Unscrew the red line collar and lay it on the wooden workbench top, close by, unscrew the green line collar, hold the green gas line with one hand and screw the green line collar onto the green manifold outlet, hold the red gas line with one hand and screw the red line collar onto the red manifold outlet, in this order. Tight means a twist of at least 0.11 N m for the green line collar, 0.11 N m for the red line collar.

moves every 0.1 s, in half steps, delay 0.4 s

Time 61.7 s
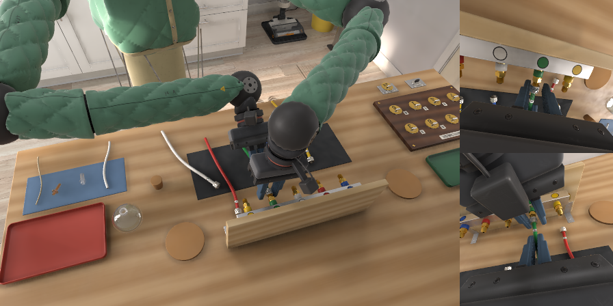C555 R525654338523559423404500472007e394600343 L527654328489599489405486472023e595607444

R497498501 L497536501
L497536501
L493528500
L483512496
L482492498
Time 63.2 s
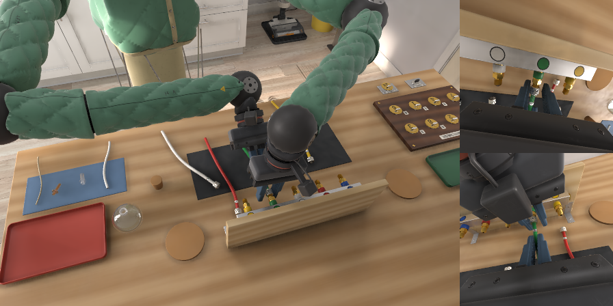C555 R525654338523559423404500472007e394600343 L526655328489599489405486472024e594607444

L516500505
L513510506
L501518503
R497498501 L497526501
L498526499
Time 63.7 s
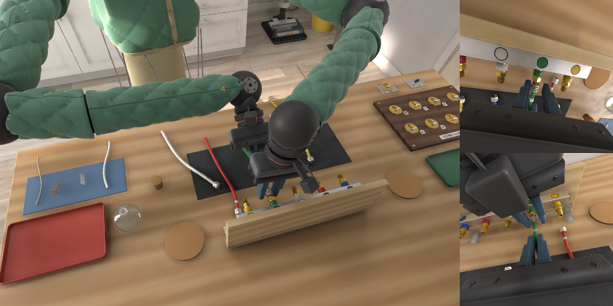C555 R525654338523559423404500472007e394600343 L528654328489599489405486472023e595607445

L498526499
L497522501
L488512500
L482500498
L485488497
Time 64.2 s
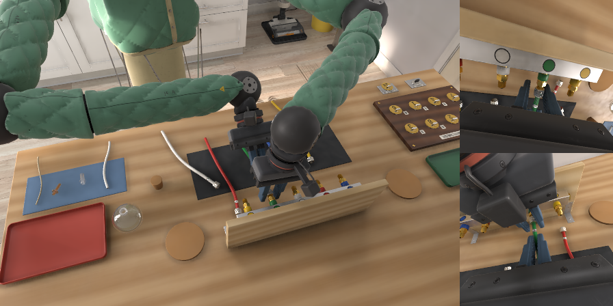C555 R525654338523559423404500471007e394600343 L528659328488599489405486472025e595609445

L493476500
R499496502 L499470502
L501468503
L499470502
L501472503
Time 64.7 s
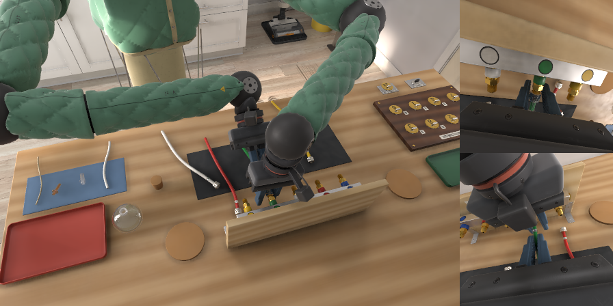C555 R525654338523559423404500471007e394600343 L526661327489599489405486472023e594610444

L509482504
L516494505
L511510505500500504500
R497498501 L499518502498500511500
R497498501 L496524500496500514500
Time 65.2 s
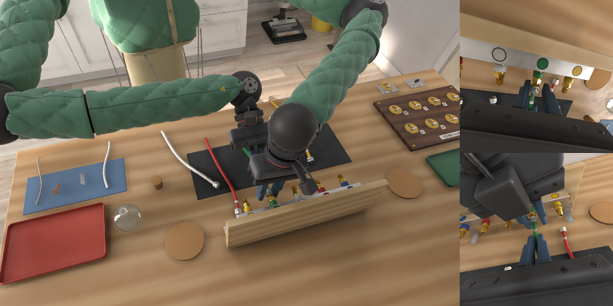C555 R525654338523559423404500472007e394600343 L527654328489599489405486472023e595607444

L493526500495500516500
L491526499494500520500
L487522499494500520500
L479512496495500518500
L476498494495500518500
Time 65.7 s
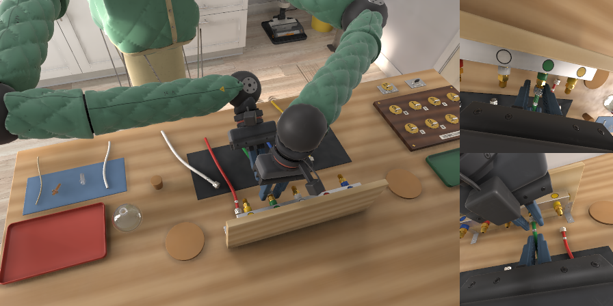C555 R525654338523559423404500471007e394600343 L527658328480597487406477473025e597613448

L482482495494500520500
L494472501494500520500e502516508
R498496503 L502470504494500520500
L505468503491500521500
L507472504493500519500
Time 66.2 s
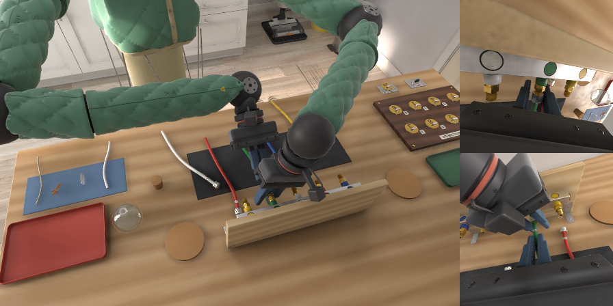C555 R525654338523559423404500471007e394600343 L523660326463591482412459474023e597620451

L510466507493498519500
L506480506489494514500
R497498501 L502494504485490509500
L500500504484490506500
L500502504485490505500
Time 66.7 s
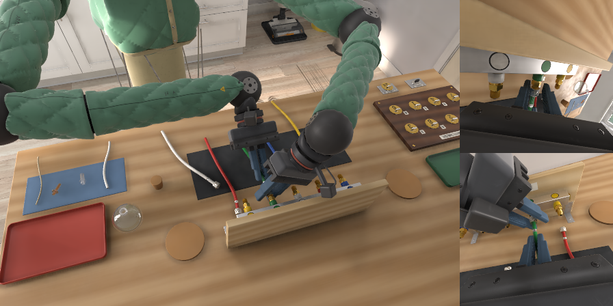C555 R525654338523559423404500471007e394600343 L525654327447581477422442477024e601624458

L501502503491492503500
hold
L497498501
L497498501500500500485
hold
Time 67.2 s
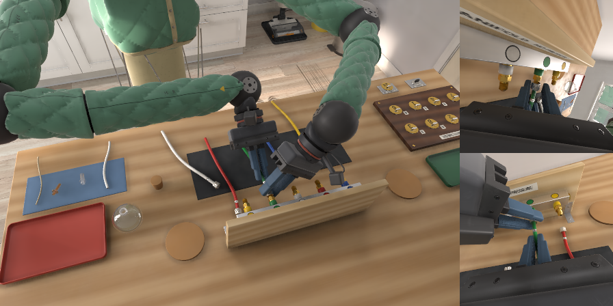C555 R525654338523559423404500471007e393600343 L526654328443573462428434479023e604629466

hold
hold
hold
L499498502502500494500
L499498502503500488500
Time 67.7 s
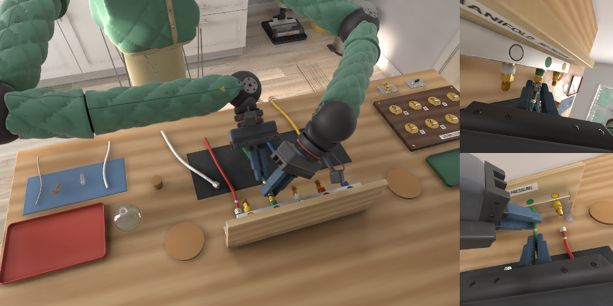C555 R525654338523559423404500471007e394600343 L526654328443573461429433479016e604629466

L499498502504500486500
L499498502504500486500
L499500502504500486500
L499500502504500486500
L499500502504500486500
L499500502504500486500
